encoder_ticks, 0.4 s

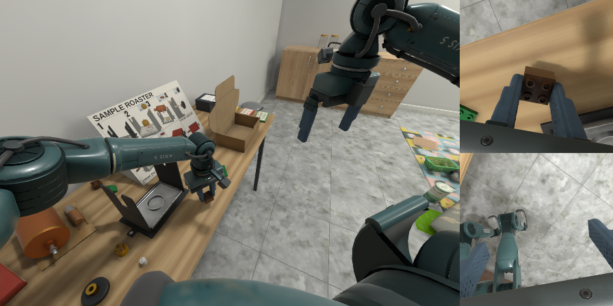R joints 133 78 -107 118 -70 108 -138, 338 -352 331, 0 0 -100, 0 -100 0, 110. L joints 90 -9 -115 64 -79 68 -97, 468 -92 58, 1 0 -100, -22 97 0, 31. Torso joints 370. Base. Camera 108 -32 547, 71 -28 -65, -37 -93 0
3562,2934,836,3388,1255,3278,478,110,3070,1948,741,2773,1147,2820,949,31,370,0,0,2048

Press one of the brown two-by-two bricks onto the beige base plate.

3563,2933,835,3389,1255,3278,479,110,3184,2118,754,3049,1154,2826,1154,0,371,0,0,2048
